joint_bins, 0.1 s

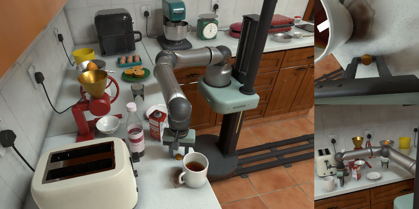R joints -14 78 84 74 -76 88 -161, 442 487 14, 0 0 -100, 93 -37 -1, 44. Torso joints 516. Camera 610 975 635, -15 -79 -59, -97 22 -5

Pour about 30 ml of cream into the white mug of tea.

128 124 131 127 130 131 129 109 128
